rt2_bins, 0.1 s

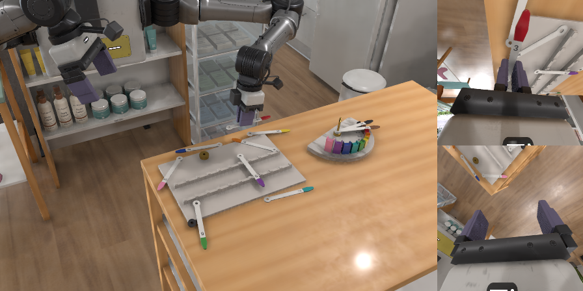R 526 -26 335, 13 31 -94, 88 -47 -3, 94. L 415 349 72, 6 -12 -99, 100 1 6, 11. Base. Camera 1290 -50 768, -72 27 -64, 35 94 0

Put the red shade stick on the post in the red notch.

0 128 128 128 128 128 128 0 136 148 131 136 123 119 255 128 128 128
